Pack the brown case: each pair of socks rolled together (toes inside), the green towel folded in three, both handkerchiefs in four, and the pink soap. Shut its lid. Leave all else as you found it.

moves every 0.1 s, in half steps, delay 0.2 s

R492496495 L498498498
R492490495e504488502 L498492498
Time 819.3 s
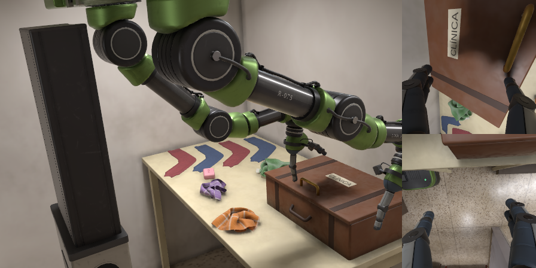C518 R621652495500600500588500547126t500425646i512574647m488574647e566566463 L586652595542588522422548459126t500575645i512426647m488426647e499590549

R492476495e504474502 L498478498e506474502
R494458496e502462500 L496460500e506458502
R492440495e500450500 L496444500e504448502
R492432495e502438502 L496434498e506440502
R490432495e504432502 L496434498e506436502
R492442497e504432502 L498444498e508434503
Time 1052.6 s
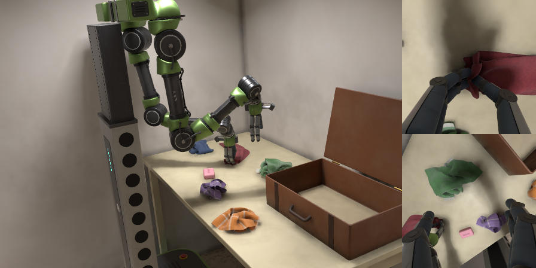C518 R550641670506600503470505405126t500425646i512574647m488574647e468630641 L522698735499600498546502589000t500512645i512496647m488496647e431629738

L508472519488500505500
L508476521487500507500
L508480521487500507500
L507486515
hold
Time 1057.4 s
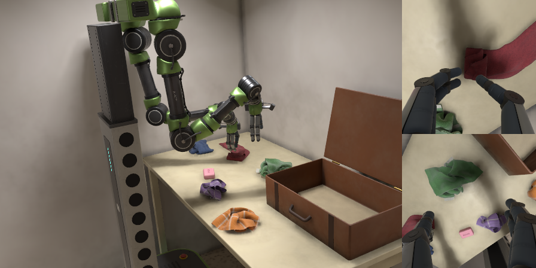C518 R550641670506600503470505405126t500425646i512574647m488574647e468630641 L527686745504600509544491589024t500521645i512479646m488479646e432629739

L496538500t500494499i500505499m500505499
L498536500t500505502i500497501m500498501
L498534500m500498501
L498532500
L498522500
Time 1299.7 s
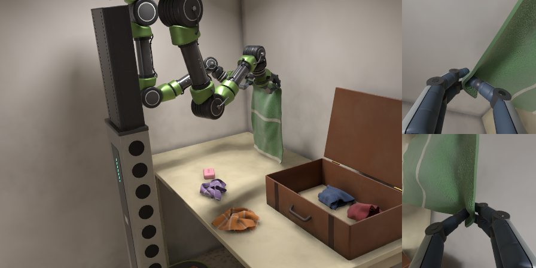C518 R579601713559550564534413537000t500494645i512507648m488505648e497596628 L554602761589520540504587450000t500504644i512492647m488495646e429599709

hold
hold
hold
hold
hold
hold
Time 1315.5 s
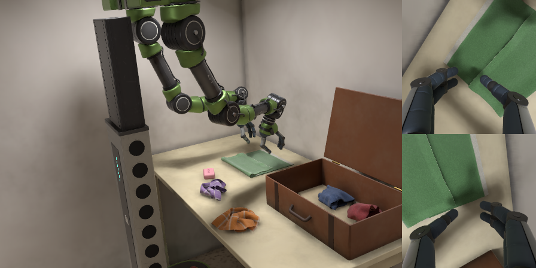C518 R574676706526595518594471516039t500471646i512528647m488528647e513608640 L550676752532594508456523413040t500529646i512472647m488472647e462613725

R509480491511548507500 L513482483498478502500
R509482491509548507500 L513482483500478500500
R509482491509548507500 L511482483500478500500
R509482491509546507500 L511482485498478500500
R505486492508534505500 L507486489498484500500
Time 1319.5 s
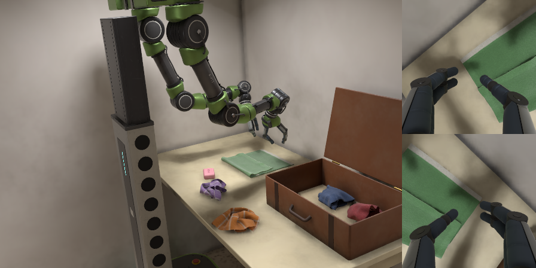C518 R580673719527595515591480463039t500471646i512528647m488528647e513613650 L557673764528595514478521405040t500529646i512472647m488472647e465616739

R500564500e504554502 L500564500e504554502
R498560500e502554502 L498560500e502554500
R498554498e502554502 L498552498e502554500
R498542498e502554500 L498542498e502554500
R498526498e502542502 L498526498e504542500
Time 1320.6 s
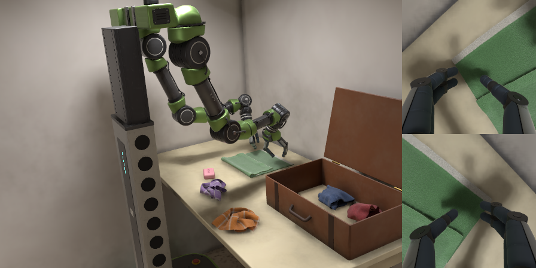C518 R580689719527595515591480463039t500471646i512528647m488528647e513630650 L557689764528595514478521405040t500529646i512472647m488472647e465632739

R526518498486490523500t500503499i500497499m500497499 L525518508490512525500t500497499i500503499m500502499
R530520498484488525500t500500501i500499500m500499500 L527522510488512529500t500493498i500506499m500505499
R528520496484488525500t500498501 L527520510488512529500t500502501i500499501m500499501
R526518496484488525500 L523520508490512527500i500498501
R518518498488492519500i500501500 L516518505492508521500
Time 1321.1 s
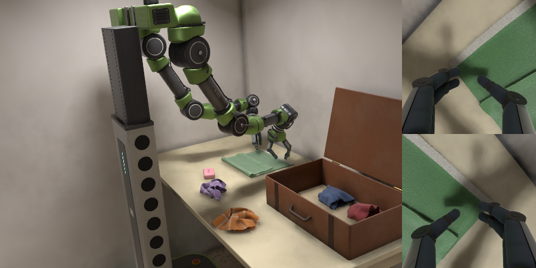C518 R584693719513599507595490471034t500474646i512525646m488525646e525622658 L561693765513599506469510405029t500523644i512477646m488476645e480625745

R510518499491496513500 L508518503495504514500
R504518498495498510500 L504518502495502510500
R502518500498500506500 L502520500
R502520500498500506500 L502520500498500506500
R500520500 L502520500
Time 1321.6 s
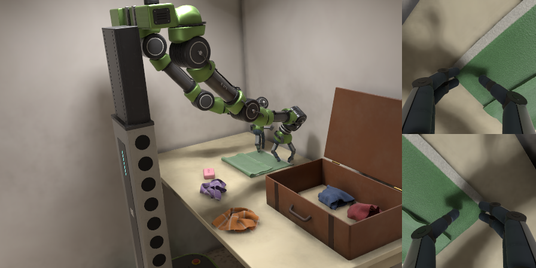C518 R587697719502600501597498475035t500474646i512526646m488525646e537611666 L563697766502600501465502407034t500526645i512475646m488475646e491617750

R500512498498500504500 L502512500498500504500
hold
Rm500501500
L496502500500500500500
R496502498
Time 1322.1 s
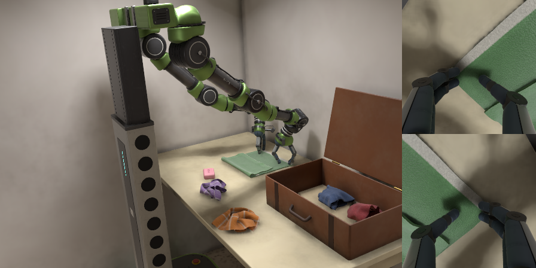C518 R588699719500600500597500475034t500474645i512525646m488525646e543604670 L564699766500600500465500407034t500527645i512475646m488475646e496613752

Ri500501501 Li500499501m500499501
Rm500502501
Li500498501
Rt500505500i500496500m500496500 L496504498t500496500i500505500m500505500
R494502498 L496504496
R490502497t500505500i500495500m500496500 L495504494t500496500i500505500m500505500
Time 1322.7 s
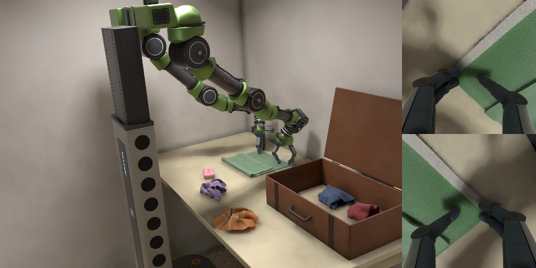C518 R588699719500600500597500475033t500474645i512525646m488524646e543603670 L564699766500600500464500407033t500526645i512476647m488476647e495613751

R488502499t500505500i500496500m500496500 L495504492t500495500i500505500m500505500
R486502499t500505500i500496500m500496500 L493502489i500505500m500505500
R486502499t500505500i500496500m500496500 L493502489t500495500i500505500m500505500
R486502499t500505500i500496500m500496500 L493504489t500495500i500505500m500505500
R488502499t500505500i500496500m500496500 L493504489t500495500i500505500m500505500
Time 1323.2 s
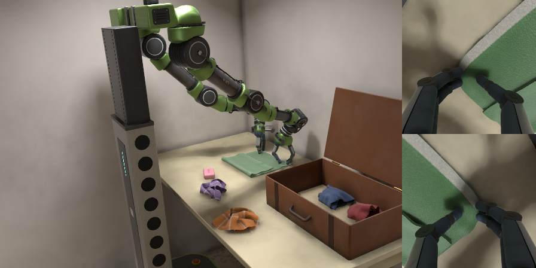C518 R586699720500600500597500475021t500481645i512518646m488519646e541606669 L564699765500600500465500407020t500520645i512483646m488483646e494614751

R488502499t500505500i500496500m500496500 L493504489t500495500i500505500m500505500
R488502499t500505500i500496500m500496500 L493502489t500495500i500504500m500505500
R486502499t500505500i500496501m500496501 L493502489t500495500i500504500m500505500
R488502499t500505500i500496501m500496501 L493504489t500495500i500504500m500505500
R488502497t500505500i500495500m500496500 L493504489t500495500i500504500m500505500
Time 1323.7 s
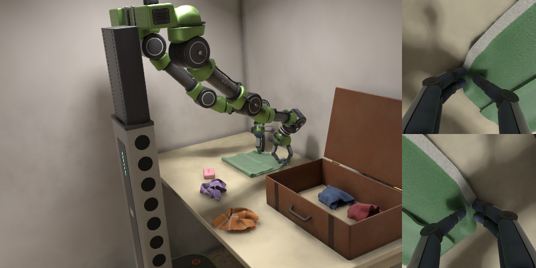C518 R585699720500600500597500475009t500488646i512513646m488513646e539608668 L563699764500600500465500407007t500514646i512489646m488490646e493615750

R490502497t500505500i500494500m500494500 Lt500495500i500504500m500505500
R490504497t500506500i500494500m500494500 Lt500495500i500504500m500505500
Rt500502499i500494499 Lt500495500i500504500m500505500
Rt500501499i500497499 L496504498t500494500i500504500m500505500
Rt500509496i500493497m500493497 Lt500500499i500505500m500505500
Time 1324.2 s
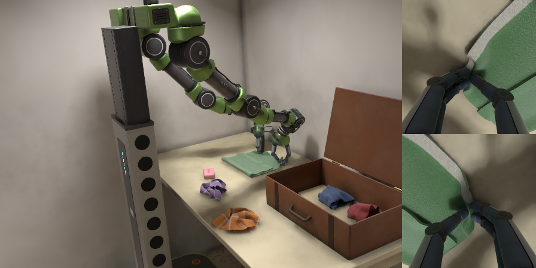C518 R584699720500600500597500475002t500491647i512510648m488510648e537610667 L563699763500600500464500407000t500508646i512494647m488495647e492616749

Rt500515494i500489495m500489495 Lt500497499i500501500m500502499
Rt500519491i500486493m500486493 Lt500491496i500505497m500506497
Lt500485494i500509496m500510495
Ri500486494 Lt500482491i500512494m500513494
Rm500486494 Lt500484492m500512494
R496502496500500498500 L496502500
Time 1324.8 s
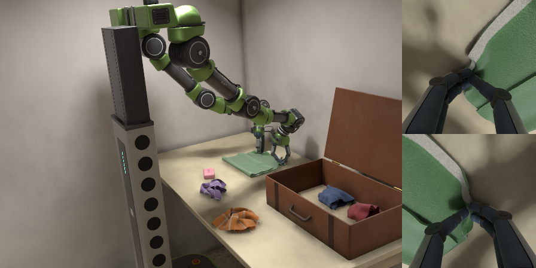C518 R583699720500600500597500475000t500491646i512509647m488509647e537610667 L563699762500600500464500407000t500505645i512497646m488498647e492616749

R494494496502500494500 L494492500502500494500
R493482493505500490500 L490482499505500490500
R489474491507500487500 L486472497507500487500
R487466491507500485500 L484466495509500485500
R487464491507500485500 L486464495509500485500
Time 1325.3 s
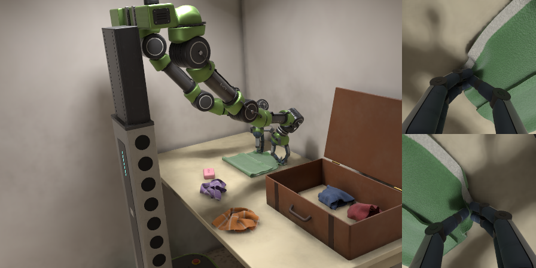C518 R583698720504600502597497475000t500492646i512509647m488509647e532616664 L562698763504600502464503407000t500503645i512498646m488499646e487620747

R489466491507500487500 L488468495507500487500
R493476493 L492478497
hold
hold
Lt500499499i500501500m500500499
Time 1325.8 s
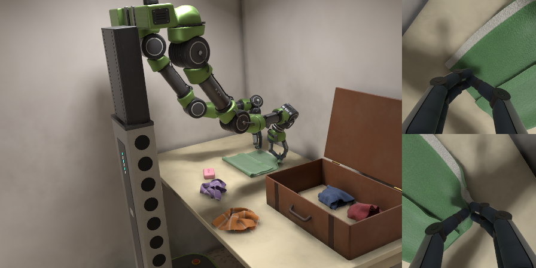C518 R582692719512599506596490474000t500492646i512509647m488509647e524623658 L560692762512599506465510407000t500503645i512498646m488499646e480625744

hold
Lt500497499m500502499
Li500503499
Lt500498500i500501500m500501500
L498498500t500499500i500500499m500500499
Lt500499500i500499500m500499500
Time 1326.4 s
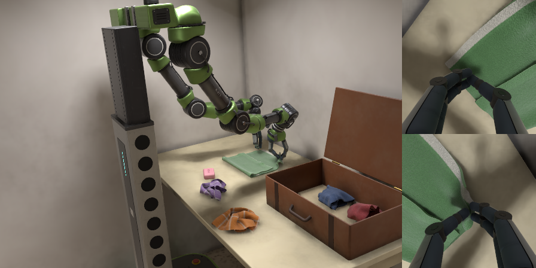C518 R582692719512599506596490474000t500492646i512509647m488509647e524623658 L560692762512599506465510407000t500505646i512496646m488496646e479626743

Lt500500499i500500499
Lt500499500i500501500m500501500
L496498500t500499499
Lt500498499m500502499
Lt500499499m500501499
hold
Li500502499
Lt500498499m500502499
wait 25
L502500500t500499500i500500499m500501500
L504502500500500502500t500508501i500491501m500492501
L504504500498500504500t500518501i500481501m500485501
L504504500498500506500t500521500i500477500m500480500
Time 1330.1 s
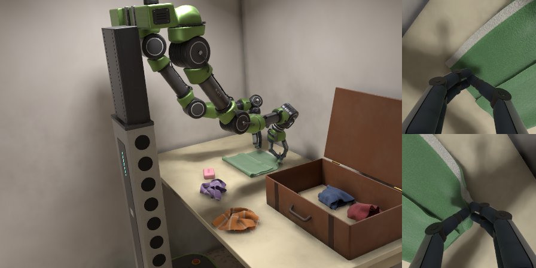C518 R582692719512599506596490474000t500492646i512509647m488509647e524623658 L560692762512599506465510407000t500506645i512495646m488495646e480626744

L504506500498500506500t500518500i500482500m500480500
L506504500498500506500m500487500
L506504500498500506500
L504504500
L506504502498500504500
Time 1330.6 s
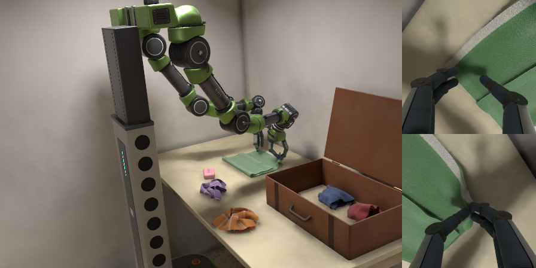C518 R582692719512599506596490474000t500492646i512509647m488509647e524623658 L561694763508600504465506407041t500530646i512472647m488472647e484623745

L504506500498500506500
L504504500498500506500
L504504500498500506500
L504508500
L502514500498500504500
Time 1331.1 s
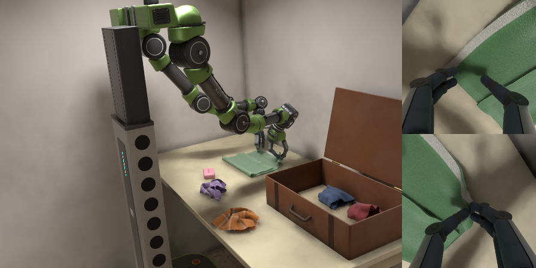C518 R582692719512599506596490474000t500492646i512509647m488509647e524623658 L563695763504600502464503407042t500530646i512471647m488471647e488620747

L500516500498500504500
L500518500498500504500
L502518500
L500518500498500504500
L498512500
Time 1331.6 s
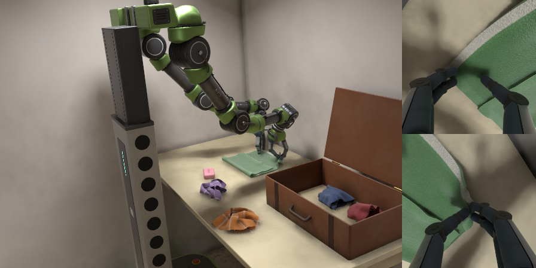C518 R582692719512599506596490474000t500492646i512509647m488509647e524623658 L564698763501600501464501407042t500530646i512471647m488471647e492617749

hold
Li500499500m500499500
hold
Lt500501499
Li500498500m500498500
Lt500495500i500504500m500504500
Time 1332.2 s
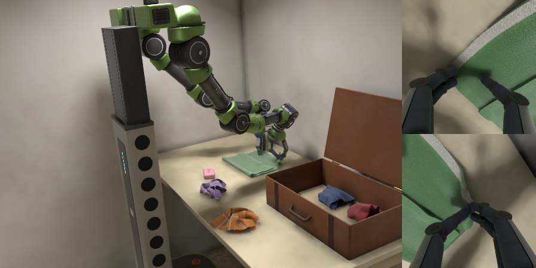C518 R582692719512599506596490474000t500492646i512509647m488509647e524623658 L564700763500600500464500407042t500531645i512472646m488472646e494615750

L496504496t500496500
hold
L495504494t500496500i500504500m500504500
L495504492t500496500i500504500m500504500
L493504491t500496500i500504500
L493504491t500496500i500504500m500504500
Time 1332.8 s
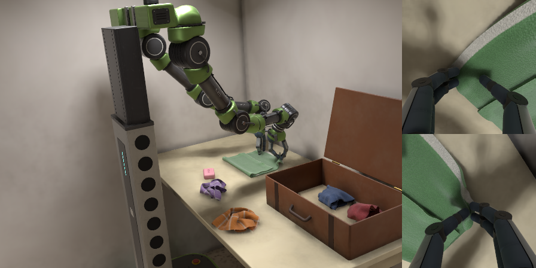C518 R582692719512599506596490474000t500492646i512509647m488509647e524623658 L564700763500600500464500407033t500526645i512476646m488476646e494615749

Lt500496500i500504500
L493504491t500496501i500504501m500504501
Lt500496501i500504501
L493504491t500495500i500504500m500504500
Lt500494500i500506500m500505500
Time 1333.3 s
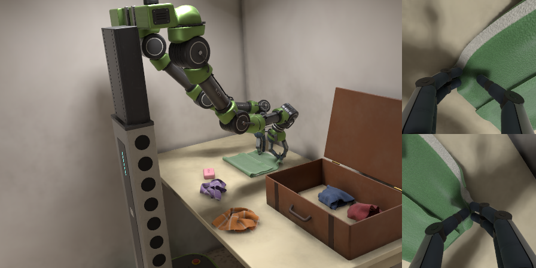C518 R582692719512599506596490474000t500492646i512509647m488509647e524623658 L563699762500600500464500407024t500521646i512480647m488480647e493616749

L495504494t500494500m500505500
L495504494t500494500i500505500m500504500
L495504494t500494500i500505500m500505500
L493504493t500494499i500505500m500505500
L495504494t500494499i500505500
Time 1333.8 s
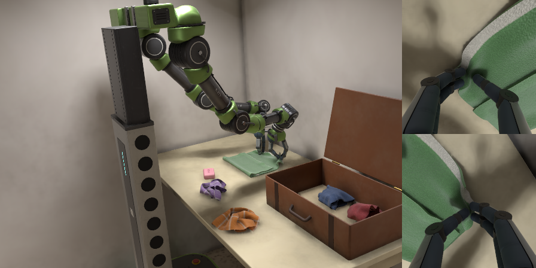C518 R582692719512599506596490474000t500492646i512509647m488509647e524623658 L563699761500600500464500407011t500514646i512487647m488486646e492617748

L495504494t500494500i500505500m500505500
Lt500495500i500505500
Lt500495500i500505500m500505500
Lt500498499i500506499m500505500
Lt500499499i500507499m500505500
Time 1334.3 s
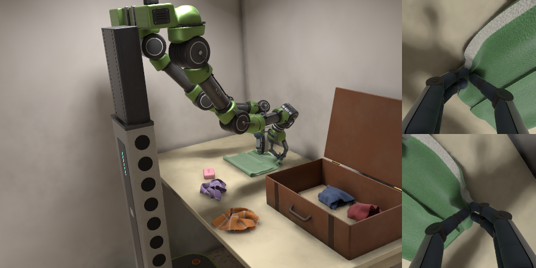C518 R581692719512599506596490474000t500492646i512509647m488509647e524623658 L563699760500600500464500407000t500509646i512492647m488492647e492617748

Li500502499m500506500
Lm500506499
Lt500496498i500504498m500503498
Lt500490496i500508497m500506497
Lt500485493i500513495m500510495
Lt500484492i500514494m500511495
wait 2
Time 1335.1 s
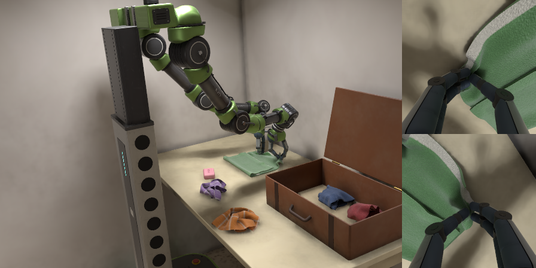C518 R582692719512599506596490474000t500492646i512509647m488509647e524623658 L563699760500600500464500407000t500508645i512494647m488497646e492617748

L492494497502500496500
L490482497505500490500
L488472497507500487500
L488466497507500485500
L488464497507500485500
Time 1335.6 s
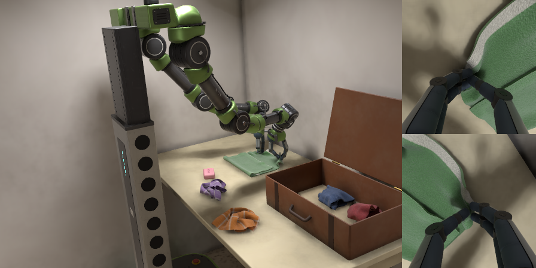C518 R582692719512599506596490474000t500492646i512509647m488509647e524623658 L562698760503600501464502407000t500504643i512498646m488498645e487621746

L488466497507500487500
L492476497505500490500
hold
hold
hold
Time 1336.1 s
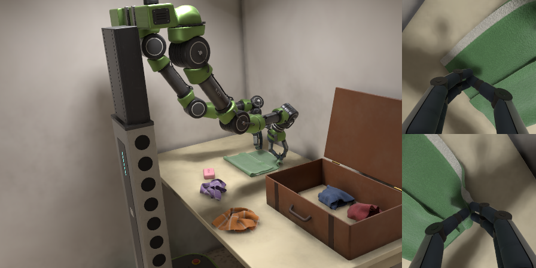C518 R581692719512599506596490474000t500492646i512509647m488509647e524623658 L561692760512599506465510407000t500504643i512498646m488498645e479626743

L498498500
hold
L498498500502504500500t500493497i500506497m500505497
L500502502502510502500t500507500i500492500m500491500
L504504504500516504500t500522502i500482501m500482501
L506504504500520504500i500477501m500477501
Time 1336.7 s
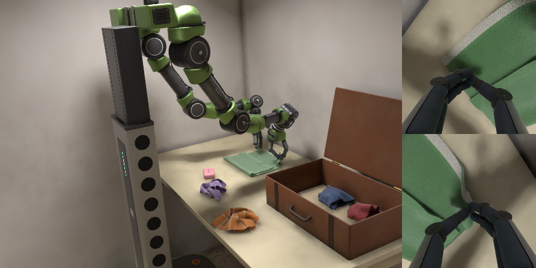C518 R582692719512599506596490474000t500492646i512509647m488509647e524623658 L560692760512599506463510408000t500505643i512497646m488497645e479626743

L506504504500522504500t500521502i500477501m500478501
L506506504502522504500
L504506504502522504500
L503506506502522504500
L503506506500522504500
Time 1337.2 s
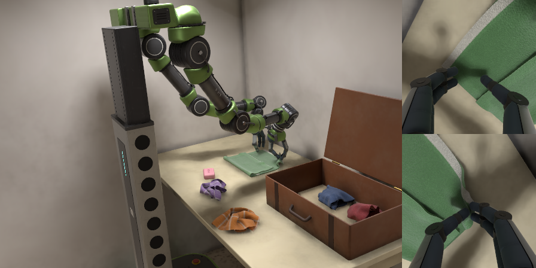C518 R582692719512599506596490474000t500492646i512509647m488509647e524623658 L562694761510599505451509413043t500531646i512471647m488471646e484623744

L503506506500522506500
L506504504500522506500
L506504504501524506500
L506506504500520504500
L504510504500512506500
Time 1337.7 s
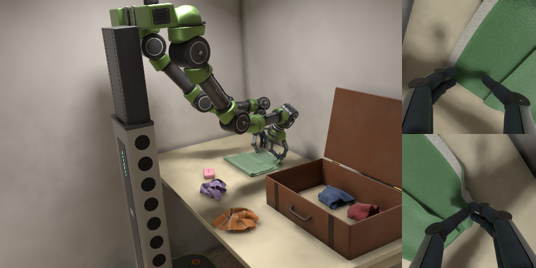C518 R582692719512599506596490474000t500492646i512509647m488509647e524623658 L563695763507600503436507423046t500532646i512469647m488469646e491618746

L502514502498506506500
L502516502497502508500
L504516502495500508500
L504516502
L502512500498500506500
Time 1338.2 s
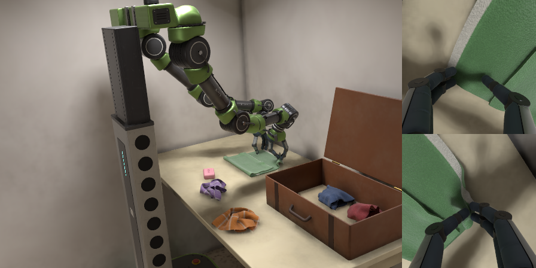C518 R582692719512599506596490474000t500492646i512509647m488509647e524623658 L564698763502600501432503427046t500532646i512469647m488469646e498612748

hold
hold
hold
hold
Lt500499500m500499501
